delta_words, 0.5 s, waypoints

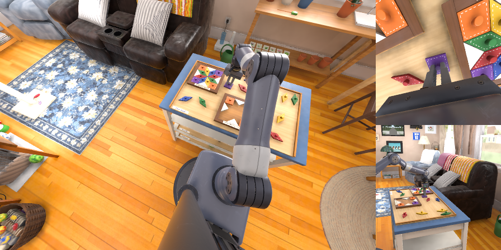R 282 659 604, 1 100 -1, -87 1 50, 13. Base. Head 25 66. Camera 693, 0 91 41, 100 0 0

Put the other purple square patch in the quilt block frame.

R left 2 up 19 near 4 tipaway 0 close 13 B500500500 E500499
